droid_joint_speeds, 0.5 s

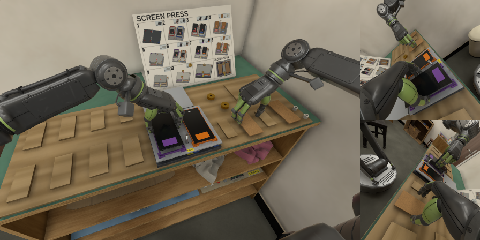R joints 90 74 -93 83 128 -82 -84, 425 -385 44, 0 1 -100, -1 100 1, 62, tips 15 8 125, 23 85 126, 6 85 125, -10 41 66, -21 39 60. L joints 87 14 -84 86 101 -59 -22, 451 -100 72, 0 -1 -100, 1 100 -1, 65, tips 15 -6 124, 24 -86 125, 6 -86 125, -10 -43 56, -22 -41 51. Torso joints 298. Base. Head -19 46. Camera 98 -29 468, 66 -22 -72, -32 -95 0

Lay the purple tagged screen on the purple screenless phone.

[0.00, 0.00, 0.00, 0.00, 0.00, 0.00, 0.00, 0.36, 0.000, 0.000, 0.000, 0.000, 0.000, 0.000, 0.000, 0.000, 0.000, 0.000, 0.000, 0.000, 0.000, 0.000, 0.000, 0.00, -0.01, 0.00, -0.01, 0.00, 0.00, 0.00, 0.47, 0.000, 0.000, 0.000, 0.000, 0.000, 0.000, 0.000, 0.000, 0.000, 0.000, 0.000, 0.000, 0.000, 0.000, 0.000, -0.001, 0.000, 0.000, 0.000, 0.00, 0.00]
